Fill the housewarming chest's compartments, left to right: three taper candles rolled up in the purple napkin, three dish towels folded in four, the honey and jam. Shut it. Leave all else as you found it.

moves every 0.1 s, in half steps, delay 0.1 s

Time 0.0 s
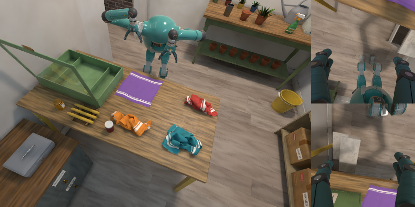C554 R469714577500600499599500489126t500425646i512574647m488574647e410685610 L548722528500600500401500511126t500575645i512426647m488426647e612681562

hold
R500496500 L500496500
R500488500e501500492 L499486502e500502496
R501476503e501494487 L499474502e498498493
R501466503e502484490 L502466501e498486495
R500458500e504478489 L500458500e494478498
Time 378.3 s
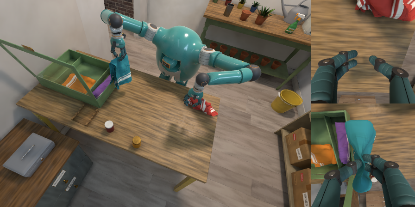C554 R455670461498600496593500464000t500490645i512506646m488505647e434641526 L578708402501600500593499464024t500521646i512480646m488480647e651645418

R425496544501500503500e492502559
R423498543502500505500
R422498543502500507500
R420502542503500508500
R422502543503500508500
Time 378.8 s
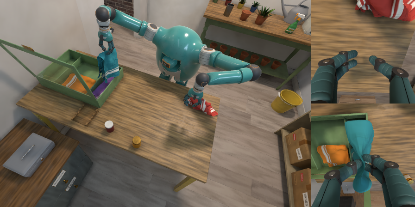C554 R434669473495600497593503464000t500490645i512506646m488505647e432642540 L578708402501600500593499464024t500521646i512480646m488480647e651645418

R422502541503500508500
R422500541503500508500
R422500541503500508500
R422502543503500508500
R422504541505500508500
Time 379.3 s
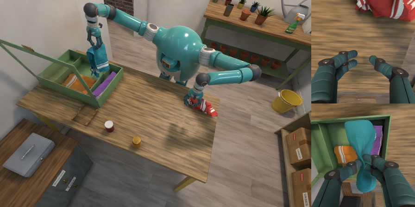C554 R413670485489599500593510464000t500490645i512506646m488505647e431645549 L578708402501600500593499464024t500521646i512480646m488480647e651645418

R424508535506500511500
R430510533506500513500
R430512531506502513500
R430512531506502513500e503496510
R430516531506500513500e501500509
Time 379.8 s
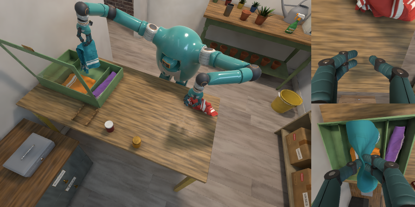C554 R393672495480598506591521465000t500490645i512506646m488505647e431646553 L578708402501600500593499464024t500521646i512480646m488480647e651645418

R431512529506500513500e499506504
R431516529506500511500e498504499
R434518528506500513500
R446522524506500513500
R458530520505502510500
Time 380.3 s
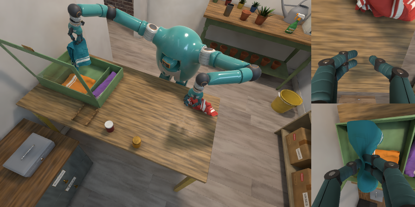C554 R375677503470595511588532466000t500490645i512506646m488505647e431647554 L578708402501600500593499464024t500521646i512480646m488480647e651645418

R467536513505500510500
R475540510505500510500
R478540507503500510500
R477538509503500510500
R475532510503500510500
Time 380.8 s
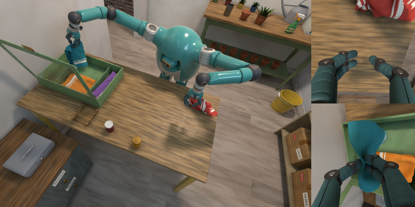C554 R367686506461591515585541467000t500490645i512506646m488505647e431649556 L578708402501600500593499464024t500521646i512480646m488480647e651645418

R474526512502500507500
R472518511502500507500
R470514510502500507500
R470512510502500507500
R470510512502500507500
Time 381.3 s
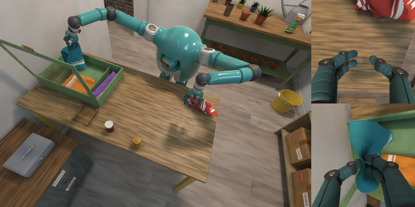C554 R359692509455588517582548468000t500490645i512506646m488505647e430651557 L578708402501600500593499464024t500521646i512480646m488480647e651645418

R482506508
hold
R500500500502500501500
hold
hold
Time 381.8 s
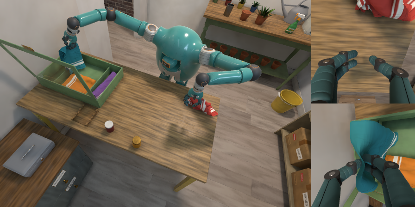C554 R356693511453586518581550469000t500490645i512506646m488505647e430652556 L578708402501600500593499464024t500521646i512480646m488480647e651645418

hold
hold
hold
hold
hold
